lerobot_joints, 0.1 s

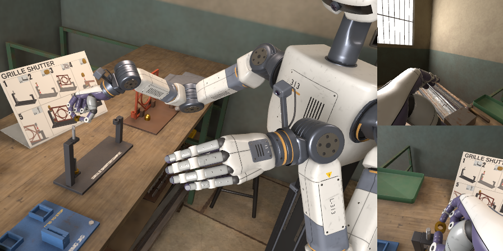R joints 25 41 -7 102 18 -82 80, 626 -423 241, 44 25 -87, 49 -87 0, 9, tips 17 30 106, 18 62 108, 6 44 65, -10 42 57, -22 41 52. L joints 38 20 -13 135 18 -86 65, 553 128 470, 57 -58 -58, -82 -38 -42, 96, tips 15 12 123, 21 -106 124, 4 -106 125, -13 -107 122, -28 -104 102. Torso joints 845. Camera 818 504 811, -48 -72 -51, -87 48 14
{"right_j1.pos": 25.0, "right_j2.pos": 41.1, "right_j3.pos": -6.9, "right_j4.pos": 102.0, "right_j5.pos": 18.1, "right_j6.pos": -81.9, "right_j7.pos": 80.0, "right_grip.pos": 9, "right_thumb_x.pos": 17.5, "right_thumb_y.pos": 29.5, "right_thumb_z.pos": 105.8, "right_index_x.pos": 17.8, "right_index_y.pos": 62.2, "right_index_z.pos": 107.6, "right_middle_x.pos": 6.4, "right_middle_y.pos": 44.4, "right_middle_z.pos": 65.0, "right_ring_x.pos": -9.7, "right_ring_y.pos": 42.2, "right_ring_z.pos": 57.5, "right_little_x.pos": -21.6, "right_little_y.pos": 41.3, "right_little_z.pos": 52.5, "left_j1.pos": 37.8, "left_j2.pos": 19.7, "left_j3.pos": -13.4, "left_j4.pos": 135.1, "left_j5.pos": 18.4, "left_j6.pos": -86.5, "left_j7.pos": 65.1, "left_grip.pos": 100, "left_thumb_x.pos": 15.0, "left_thumb_y.pos": 12.0, "left_thumb_z.pos": 123.1, "left_index_x.pos": 21.1, "left_index_y.pos": -105.6, "left_index_z.pos": 124.2, "left_middle_x.pos": 4.0, "left_middle_y.pos": -106.2, "left_middle_z.pos": 125.3, "left_ring_x.pos": -12.6, "left_ring_y.pos": -106.9, "left_ring_z.pos": 121.5, "left_little_x.pos": -28.2, "left_little_y.pos": -104.4, "left_little_z.pos": 102.2, "t1.pos": 845.2}

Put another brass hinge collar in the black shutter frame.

{"right_j1.pos": 26.6, "right_j2.pos": 39.9, "right_j3.pos": -8.3, "right_j4.pos": 100.4, "right_j5.pos": 16.9, "right_j6.pos": -81.7, "right_j7.pos": 80.0, "right_grip.pos": 7, "right_thumb_x.pos": 17.5, "right_thumb_y.pos": 29.5, "right_thumb_z.pos": 104.9, "right_index_x.pos": 17.8, "right_index_y.pos": 59.2, "right_index_z.pos": 106.6, "right_middle_x.pos": 6.4, "right_middle_y.pos": 44.4, "right_middle_z.pos": 65.1, "right_ring_x.pos": -9.8, "right_ring_y.pos": 42.3, "right_ring_z.pos": 57.1, "right_little_x.pos": -21.6, "right_little_y.pos": 41.3, "right_little_z.pos": 51.6, "left_j1.pos": 37.8, "left_j2.pos": 19.7, "left_j3.pos": -13.4, "left_j4.pos": 135.1, "left_j5.pos": 18.5, "left_j6.pos": -86.5, "left_j7.pos": 65.1, "left_grip.pos": 100, "left_thumb_x.pos": 15.0, "left_thumb_y.pos": 12.0, "left_thumb_z.pos": 123.1, "left_index_x.pos": 21.1, "left_index_y.pos": -105.6, "left_index_z.pos": 124.2, "left_middle_x.pos": 4.0, "left_middle_y.pos": -106.2, "left_middle_z.pos": 125.3, "left_ring_x.pos": -12.6, "left_ring_y.pos": -106.9, "left_ring_z.pos": 121.5, "left_little_x.pos": -28.2, "left_little_y.pos": -104.4, "left_little_z.pos": 102.2, "t1.pos": 845.2}
